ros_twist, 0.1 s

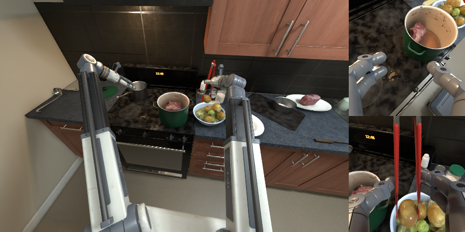R 784 -103 366, 86 29 -41, 34 -94 5, 30, tips 0 -23 146, 12 23 147, -12 25 147. L 712 387 332, 47 -54 -70, -71 -70 8, 60, tips 0 39 145, 12 -38 147, -12 -38 147. Camera 44 13 740, 72 10 -69, 14 -99 0

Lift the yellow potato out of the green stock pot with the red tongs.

right_twist: {linear: {x: 0.002, y: 0.007, z: -0.115}, angular: {x: 0.00, y: 0.00, z: 0.00}}
right_gripper: {position: 0.015}
right_thumb: {thumb_x: 0.000, thumb_y: 0.000, thumb_z: 0.000}
right_index: {index_x: 0.000, index_y: 0.000, index_z: 0.000}
right_middle: {middle_x: 0.000, middle_y: 0.000, middle_z: 0.000}
left_twist: {linear: {x: 0.000, y: 0.000, z: 0.000}, angular: {x: 0.00, y: 0.00, z: 0.00}}
left_gripper: {position: 0.060}
left_thumb: {thumb_x: 0.000, thumb_y: 0.000, thumb_z: 0.000}
left_index: {index_x: 0.000, index_y: 0.000, index_z: 0.000}
left_middle: {middle_x: 0.000, middle_y: 0.000, middle_z: 0.000}
